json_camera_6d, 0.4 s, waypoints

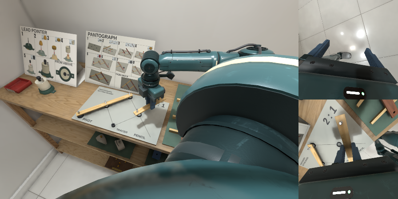R 5 22 621, 0 69 72, 59 58 -56, 21. L -297 720 529, -8 97 21, -65 -21 73, 110. Base. Head -48 46. Camera 1427, 0 -69 -72
{"right": {"position": [0.005, 0.022, 0.621], "rotation": [0.809, -0.426, 0.406, 0.588, 0.580, -0.563], "gripper": 0.021}, "left": {"position": [-0.297, 0.720, 0.529], "rotation": [-0.758, 0.076, -0.647, -0.647, -0.212, 0.733], "gripper": 0.110}, "base": [0.000, 0.000, 0.000], "head": [-0.846, 0.810]}

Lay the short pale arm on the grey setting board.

{"right": {"position": [-0.099, 0.052, 0.643], "rotation": [0.867, -0.365, 0.339, 0.498, 0.626, -0.601], "gripper": 0.000}, "left": {"position": [-0.297, 0.720, 0.529], "rotation": [-0.759, 0.076, -0.647, -0.646, -0.212, 0.733], "gripper": 0.110}, "base": [0.000, 0.000, 0.000], "head": [-0.846, 0.810]}
